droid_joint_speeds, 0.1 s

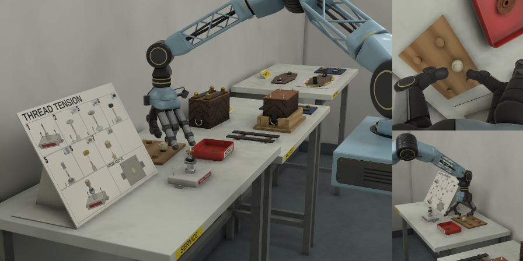R joints 40 61 49 82 -51 60 -131, 821 -163 55, -1 -2 -100, -88 48 0, 37, tips 0 -32 158, 30 124 157, 0 29 161, -30 122 159. Torso joints 533. Camera -93 1389 578, 44 -86 -27, -89 -46 0

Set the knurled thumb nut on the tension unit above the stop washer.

[-0.01, 0.04, -0.03, -0.01, -0.02, -0.03, 0.01, 0.75, 0.000, 0.000, 0.000, 0.000, 0.000, 0.000, 0.000, 0.000, 0.000, 0.000, 0.000, 0.000, -0.001]
